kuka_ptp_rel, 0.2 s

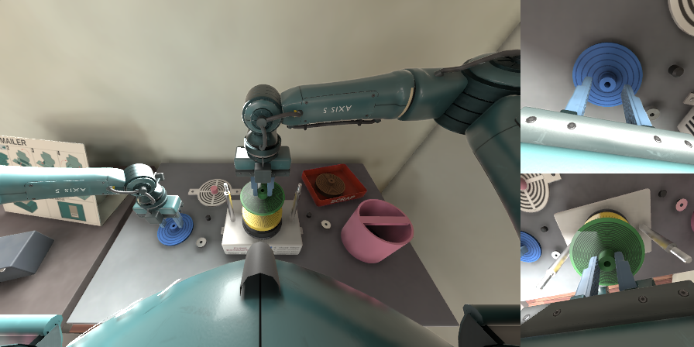R joints 102 17 -98 106 -80 83 87, 380 -6 219, 0 -1 -100, -1 -100 1, 24. L joints 93 60 -124 112 -101 61 55, 385 287 42, 0 0 -100, 0 -100 0, 45. Torso joints 429. Base. Head 0 46. Camera 110 0 558, 70 0 -72, 0 -100 0

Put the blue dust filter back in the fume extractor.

R: PTP_REL {A1 -0.72, A2 -0.10, A3 -0.60, A4 0.08, A5 -0.88, A6 -0.64, A7 0.18}
R: GRIP(0.0)
L: PTP_REL {A1 -1.66, A2 -0.80, A3 -0.22, A4 -1.21, A5 -0.97, A6 -1.41, A7 0.26}
